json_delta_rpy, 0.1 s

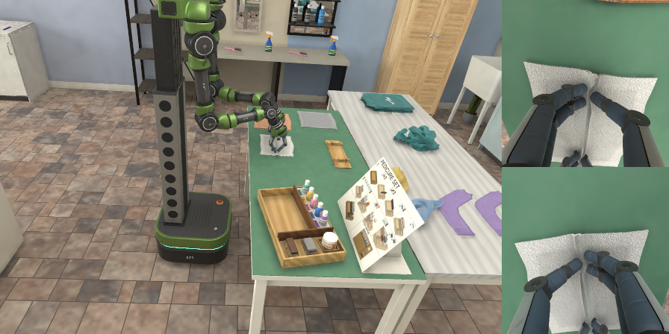R 485 -65 841, -2 0 -100, -100 -2 2, 3, tips 0 -13 144, 12 7 146, -12 7 146. L 481 95 841, -2 0 -100, 100 2 -2, 4, tips 0 16 143, 12 -6 145, -12 -5 146. Base. Camera 320 -1800 1866, 1 83 -56, 100 3 7

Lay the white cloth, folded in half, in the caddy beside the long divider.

{"right": {"position": {"x": 0.2, "y": 0.3, "z": 0.3}, "grip": 0.32, "thumb": {"thumb_x": 0.0, "thumb_y": -4.5, "thumb_z": 0.0}, "index": {"index_x": 0.0, "index_y": 4.9, "index_z": -0.5}, "middle": {"middle_x": 0.0, "middle_y": 4.9, "middle_z": -0.3}}, "left": {"grip": 0.31, "thumb": {"thumb_x": 0.0, "thumb_y": 3.9, "thumb_z": 0.5}, "index": {"index_x": 0.0, "index_y": -4.8, "index_z": 0.1}, "middle": {"middle_x": 0.0, "middle_y": -5.4, "middle_z": -0.3}}}
